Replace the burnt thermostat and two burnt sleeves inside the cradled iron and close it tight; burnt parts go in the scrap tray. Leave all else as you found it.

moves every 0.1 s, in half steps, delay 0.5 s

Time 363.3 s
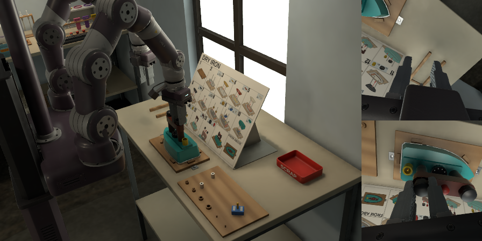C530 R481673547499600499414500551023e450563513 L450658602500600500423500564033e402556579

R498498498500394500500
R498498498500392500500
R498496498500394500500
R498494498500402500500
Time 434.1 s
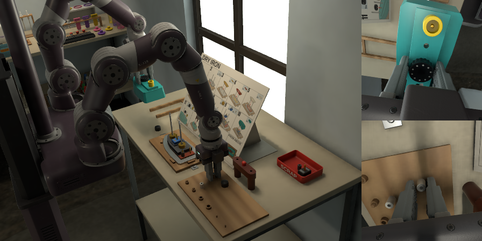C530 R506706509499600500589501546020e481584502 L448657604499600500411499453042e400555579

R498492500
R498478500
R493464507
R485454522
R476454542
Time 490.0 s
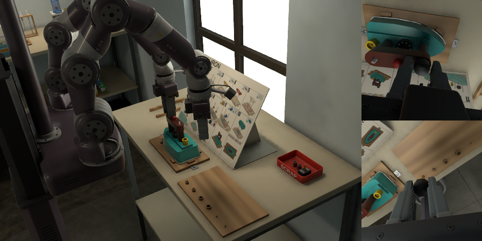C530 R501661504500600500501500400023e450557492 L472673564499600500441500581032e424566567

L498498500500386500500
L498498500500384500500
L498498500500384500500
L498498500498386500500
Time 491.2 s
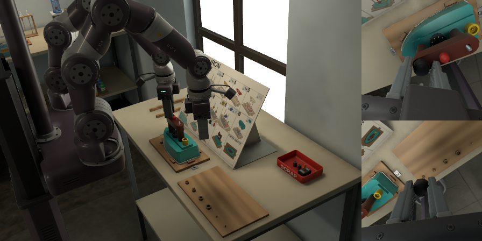C530 R501661504500600500501500400023e450557492 L472673564499600500506500400032e424566567

L498498500500502500468
hold
hold
hold
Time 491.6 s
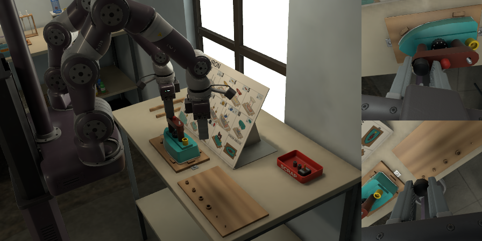C530 R501661504500600500501500400023e450557492 L472673563499600500517500401032e424566567

L498498500500506500500
L498498500500542500500
L498498500500582500500
L498498500500600500500
L498498500500602500500
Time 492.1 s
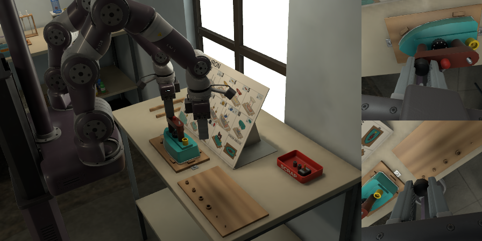C530 R501661504500600500501500400023e450557492 L472673564499600500516500401024e424566567

L498498500500602500500
L498498500500602500500
L498498502500604500500
L498498502502602500500
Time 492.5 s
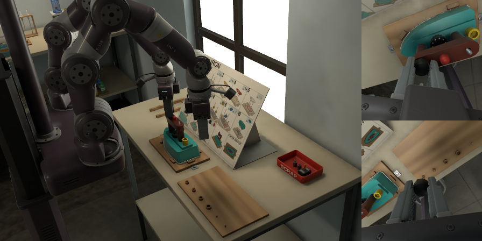C530 R501661504500600500501500400023e450557492 L472673564499600500476500403024e424566567

L498498502502602500500
L498498500500604500500
L498498500500604500500
L498498500500600500500
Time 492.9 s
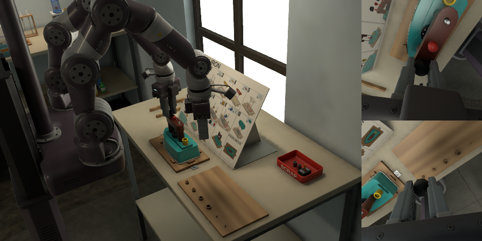C530 R501661504500600500501500400023e450557492 L472673563499600500416499447024e424566567

L498498500500590498500
L498498500500576498500
L498498500500562500500
L498498500500550500500
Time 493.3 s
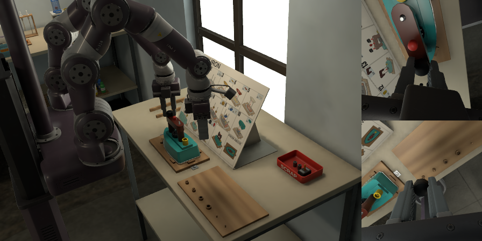C530 R501661504500600500501500400023e450557492 L472673564499600500402499520024e424566567

L498498500500530500500
L498498500500512500500
hold
hold
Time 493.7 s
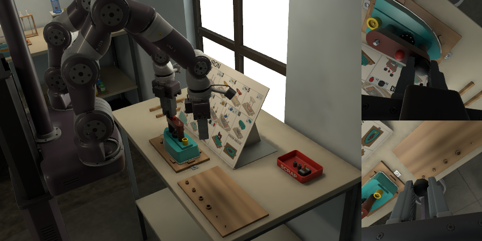C530 R501661504500600500501500400023e450557492 L472673564499600500432500573023e424566567

L496498501500504500510
hold
hold
hold
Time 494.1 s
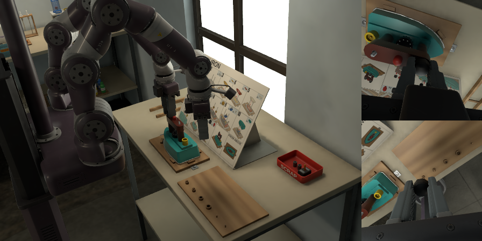C530 R501661504500600500501500400023e450557492 L472673564499600500445500584023e424566567

R495498505500498500500 L498492500
R492496513500494500500 L498476500
R484496530500488500500 L493464507500490500500
R473494550500480500500 L483460521500472500500
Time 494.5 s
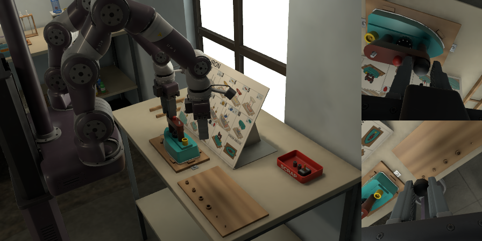C530 R501661504500600500501500400023e450557492 L472673564499600500446500584033e424566567

R465494565500474500500 L469462541500446500500
R462494576502470500500 L456466559500418500500
R461496582502468502500 L445474572500402500500
R461496582502466502500 L444480574502396500500
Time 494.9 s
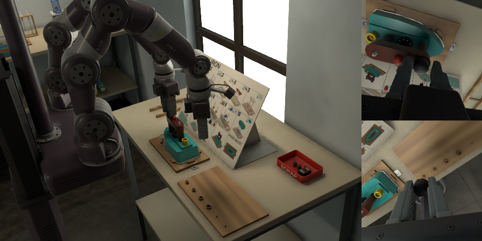C530 R500661506500600500504500400023e449557493 L472670564499600500446500584033e421564567

R461498582502466502500 L444484576502394502500
R461502580502468500500 L444486576500394502500
R464506576502470500500 L445488572500398502500
R469508565502474502500 L449490566502406502500
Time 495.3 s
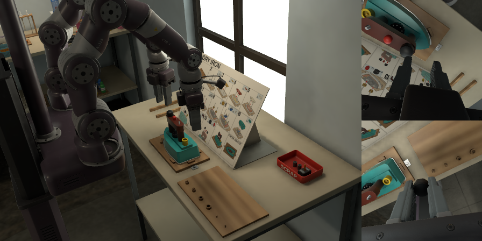C530 R493660520501600499523499403023e446556498 L465663574500600499414500550033e411559572

R476512548502480502500 L459494552502426502500
R485514526502488500500 L473496536502450502500
R493510511 L484498518502472502500
hold
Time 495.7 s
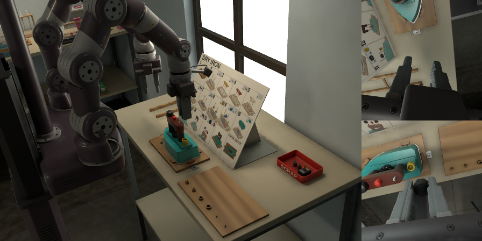C530 R485660538501600499546499411023e446557504 L453659590500600499403500475033e402556576

R500500498 L498498500
hold
hold
hold
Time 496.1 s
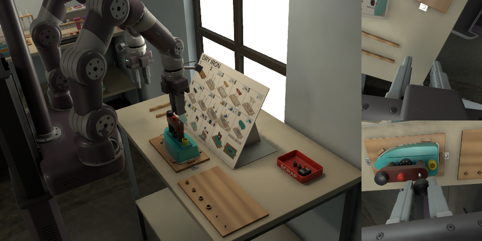C530 R481663547500600499557499418023e446559508 L446658600500600499426499433033e399555577

hold
L500498498
hold
hold
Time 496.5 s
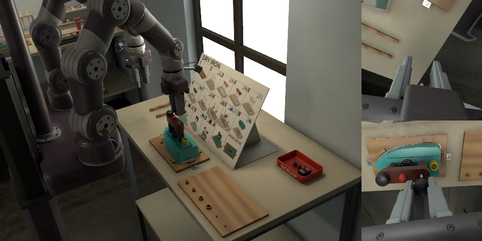C530 R481663547500600500557500418023e446559509 L445658600499600500428499431033e399555577

hold
R499516496500498500500
R497532496
R498534498500500500500
R500524500
R500516500
R498512500
R498506498
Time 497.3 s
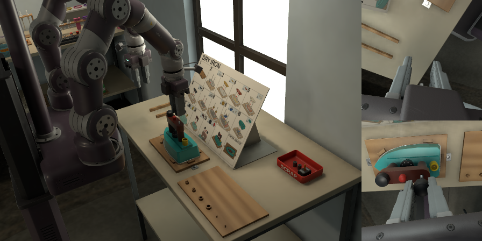C530 R481666546500600500557500418023e448560510 L445658600499600500428499431033e399555577

hold
hold
R498500498
R496496499
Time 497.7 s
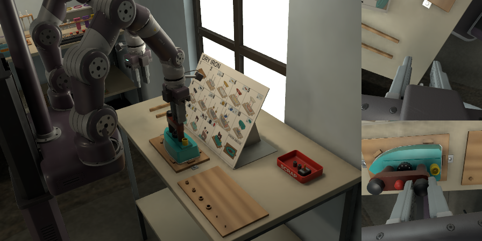C530 R481671546500600499557500418023e450562512 L445658600499600500428499431033e399555577

L500498498
R498498498
hold
R500502500
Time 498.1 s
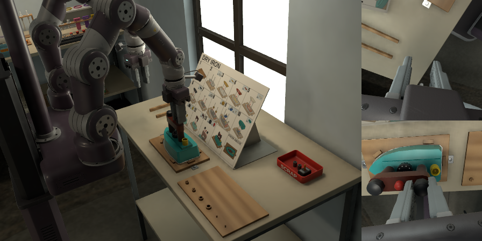C530 R481671546500600500557500418023e450562512 L445658600499600500428499431033e399555577

R500504500
R498506498
hold
hold
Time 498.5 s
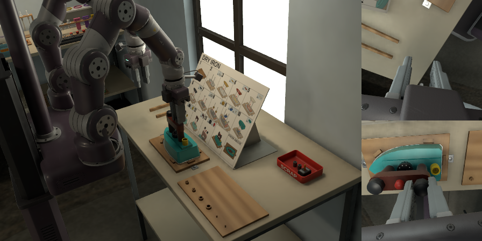C530 R481671546500600500557500418023e449562512 L445658600499600500428499431033e399555577

hold
R500502500500516500500
R500504500500536500500
R500504498500570500500
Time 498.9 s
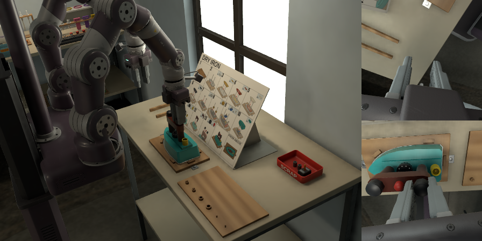C530 R481672546500600500557500418023e450562512 L446658600499600500428499431033e399555577

R500500498500600500500
R500500498500614500500
R498500498500616500500
R498500498502616500500
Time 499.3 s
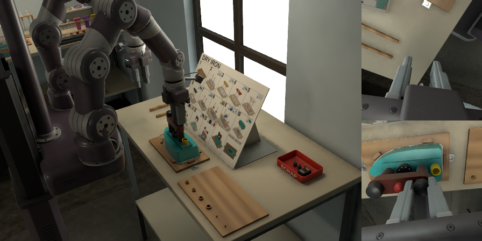C530 R481673547500600499546500411023e450563513 L445658600499600500428499431033e399555577

R500500498502618500500
R500500498500618500500
R500500500500618500500
R500500500502618500500
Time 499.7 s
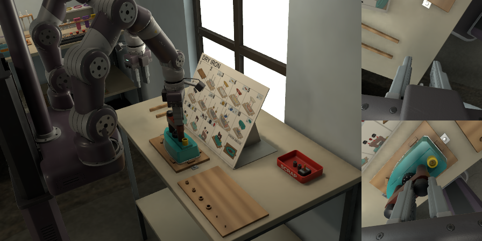C530 R481673546500600499469499405023e450563513 L445658600499600500428499431033e399555577

R500500500502616500500
R500500500500616500500
R500500500500618500500
R500500500502618500500
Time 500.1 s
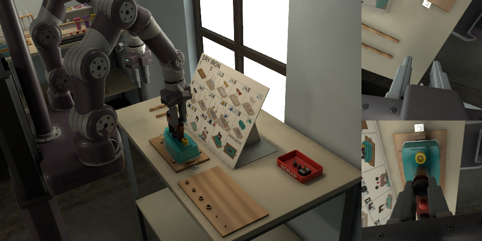C530 R481673546500600499407500464023e450563513 L445658600499600500428499431033e399555577

R500500500502616500500
R500500500502618500500
R500500500502618500500
R500500500502616500500
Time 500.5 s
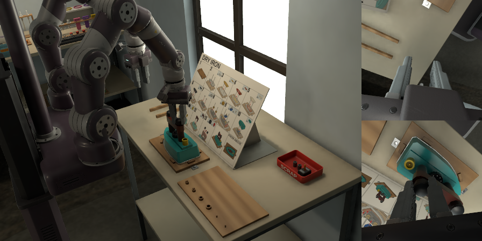C530 R481673546500600499412500548023e450563513 L445658600499600500428499431033e399555577

R500500500502616500500
R500500500502618500500
R500500498502618500500
R500500498502618500500
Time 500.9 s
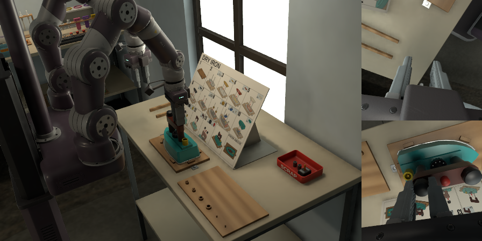C530 R481673546500600499481501598023e450563513 L445658600499600500428499431033e399555577

R500500498502616500500
R500500498502618500500
R500500498502618500500
R500500498500618500500
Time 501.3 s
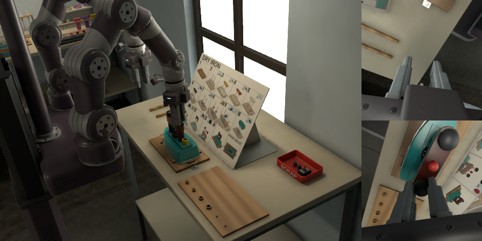C530 R481673547500600499563501578023e450563513 L445658600499600500428499431033e399555577

R500500498500608500500
R500500498500568500500
hold
R500500498500504500500
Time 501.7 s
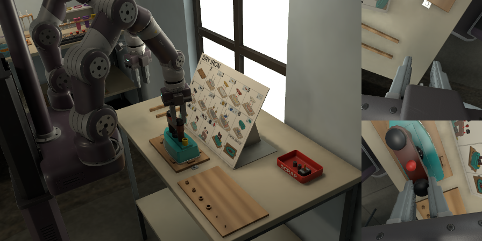C530 R481673547500600500600500501023e450563513 L445658600499600500428499431033e399555577

hold
hold
R500500498500486500510
R500498498500466500509
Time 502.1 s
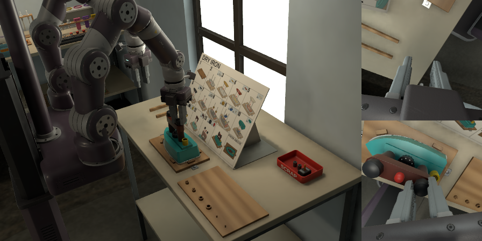C530 R481673547500600500587500451023e450563513 L445658600499600500428499431033e399555577

R500498498500430500500
R498498500500398500500
R498498500500384500500
R498498498500382500500
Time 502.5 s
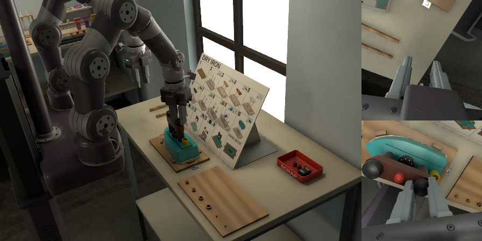C530 R481673547500600500589500454025e450563513 L445658600499600500428499431033e399555577

R500500498500380500500
R500500498500380500500
R498498498500380500500
R498498498500380500500
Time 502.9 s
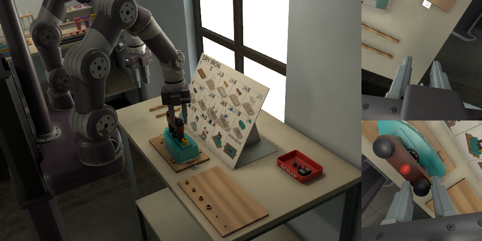C530 R481673547500600499598500519032e450563513 L446658600499600500428499431033e399555577

R498498498500380500500
R500498500500380500500
R500498500500380500500
R498500498500382498500
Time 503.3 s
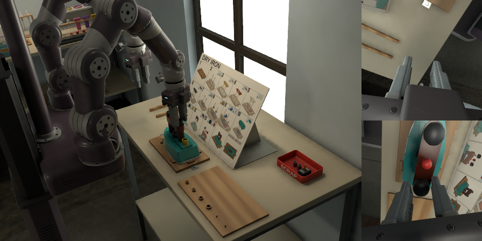C530 R481673546500600500546501589032e450563513 L446658600499600500428499431033e399555577

R498500498500380498500
R498498498500380500500
R500498498500380500500
R500498498500380500500
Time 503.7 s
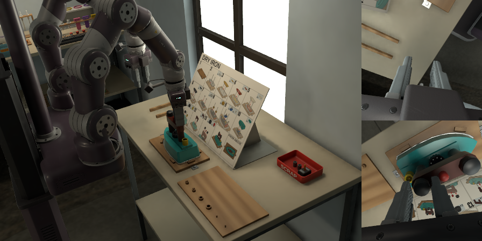C530 R481673547499600500459500591032e450563513 L446658600499600500428499431033e399555577

R498498498500380498500
R498498498500380498500
R498500498500380500500
R500500500500380500500
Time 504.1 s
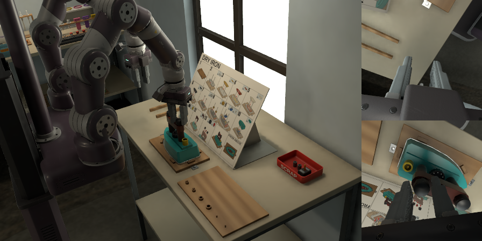C530 R481673547500600500403500526032e450563513 L445658600499600500428499431033e399555577

R500498500500380498500
R498498498500380498500
R498498498500380500500
R498498498500390500500
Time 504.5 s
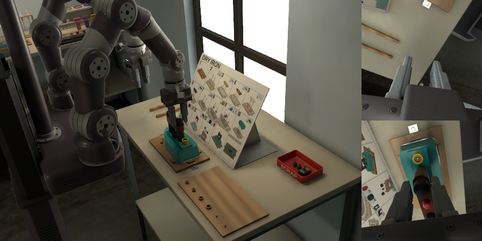C530 R481673546500600500420500440032e450563513 L445658600499600500428499431033e399555577

R500498498500432500500
R500500498500474500500
hold
hold
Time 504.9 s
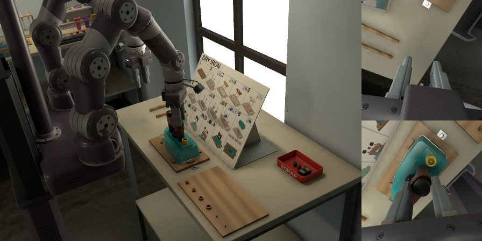C530 R481673547500600500497500400032e450563513 L445658600499600500428499431033e399555577

R498498500500502498468
hold
hold
hold
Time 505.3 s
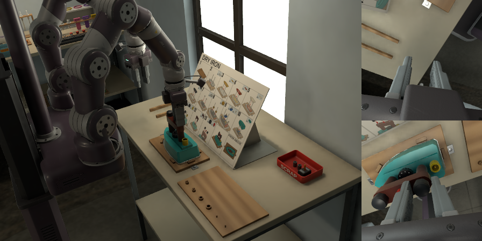C530 R481673546499600499528500404032e450563513 L446658600499600500428499431033e399555577

R498498498502508500500
R498498498502546500500
R498498498500588500500
R498498500502610502500
R498498500502614500500
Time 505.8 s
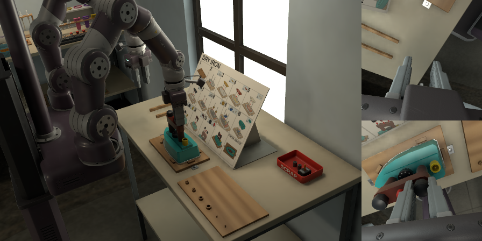C530 R481673547500600499527499404023e450563513 L446658600499600500428499431033e399555577

R498498500502614500500
R498498500502612500500
R498498500502612500500
R498498500502612500500
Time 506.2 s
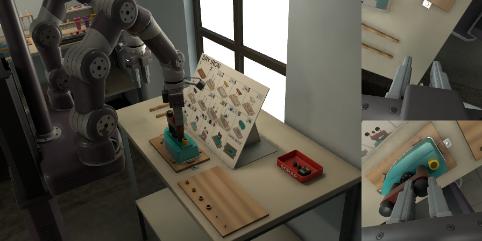C530 R481673546500600499483499401023e450563513 L446658600499600500428499431033e399555577

R498498500502614500500
R498498500502614500500
R498498500502614500500
R498498500502612500500
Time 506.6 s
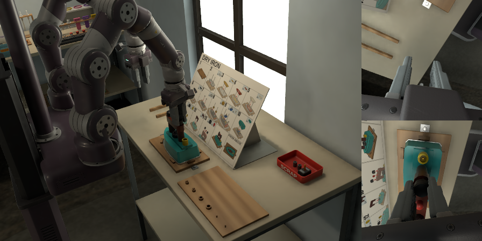C530 R481673546500600499415499447023e450563513 L446658600499600500428499431033e399555577

R498498500502612500500
R500498500502612500500
R500498500502614500500
R500498500502614500500
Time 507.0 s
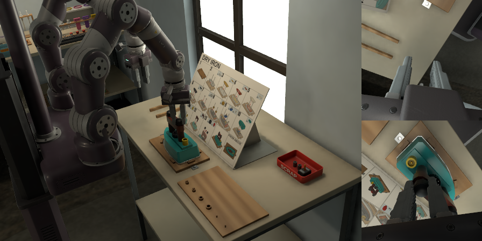C530 R481673546500600499404500529023e450563513 L446658600499600500428499431033e399555577

R500498500502614500500
R500498500502614500500
R500498500502612500500
R500498500502612500500
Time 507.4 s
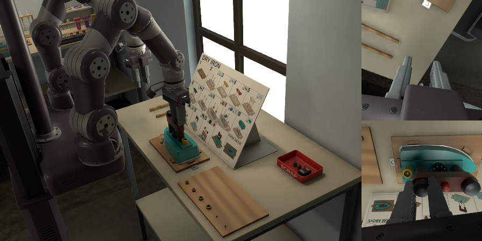C530 R481673546500600499458501591023e450563513 L445658600499600500428499431033e399555577

R500498500502612500500
R500498498502614500500
R500498498502614500500
R500498498502614500500
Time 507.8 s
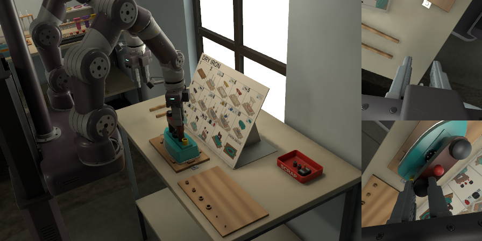C530 R481673547500600499540501591023e450563513 L445658600499600500428499431033e399555577

R498498498502612500500
R498498498500604500500
R498498498500566500500
R498498498500524500500
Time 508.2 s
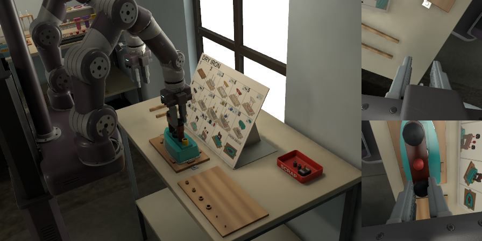C530 R481673547499600499595501531023e450563513 L445658600499600500428499431033e399555577

R498498498500504500500
hold
R498498498500498500510
R498498498500486500500
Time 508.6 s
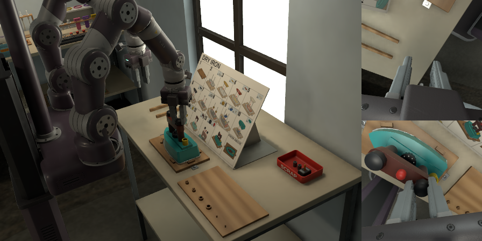C530 R481673547500600500589500455023e450563513 L446658600499600500428499431033e399555577

R498498498500468500500
R498498498500432500500
R500498498500400498500
R500498498500384498500
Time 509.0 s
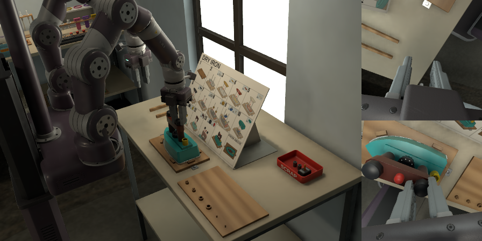C530 R481673547500600500587500451023e450563513 L446658600499600500428499431033e399555577

R498498498500380500500
R498498498500380500500
R500498500500380500500
R500500500500380500500
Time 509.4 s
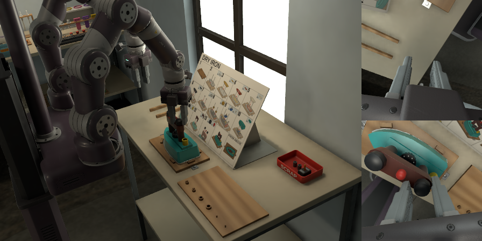C530 R481673547500600500599500486033e450563513 L446658600499600500428499431033e399555577

R498500498500380500500
R498498498500380500500
R498498498500380500500
R500498498500380498500
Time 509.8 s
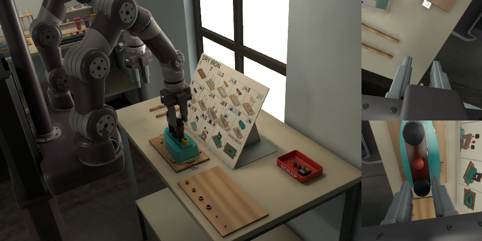C530 R481673546500600500573500568033e450563513 L446658600499600500428499431033e399555577

R498498498500380498500
R498498498500380500500
R498498498500380500500
R500500500500380498500
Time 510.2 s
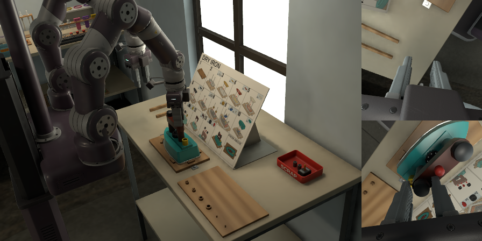C530 R481673547500600500492500600033e450563513 L446658600499600500428499431033e399555577

R500500500500380498500
R498498498500380500500
R498498498500382500500
R500498498500382498500
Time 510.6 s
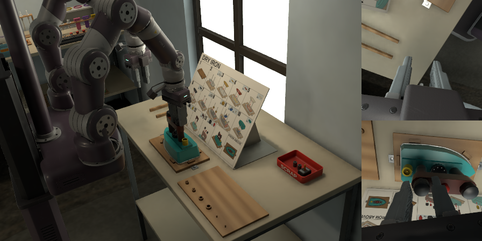C530 R481673546500600500417500556033e450563513 L445658600499600500428499431033e399555577

R500498498500380498500
R498498498500380498500
R498498498500380500500
R498498498500380500500
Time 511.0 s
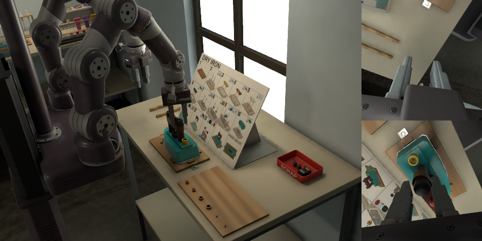C530 R481673547499600500404499470033e450563513 L446658600499600500428499431033e399555577

R500500500500388498500
R500500500500430498500
R498498498500474500500
hold
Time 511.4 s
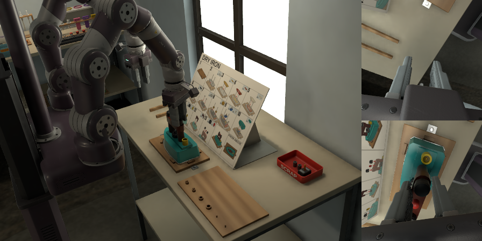C530 R481673547500600500463500407033e450563513 L446658600499600500428499431033e399555577

hold
R500498498500502500467
hold
hold
